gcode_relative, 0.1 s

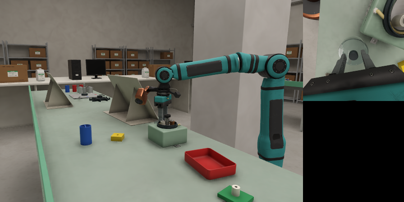R 605 -201 966, 0 0 -100, 76 65 0, 45. Camera 1079 773 1248, -38 -91 -17, -92 39 0

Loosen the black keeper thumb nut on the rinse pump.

G91 G1 X0.8 Y-0.3 Z7.2 A0.0 B0.1 C-0.5 S45.5
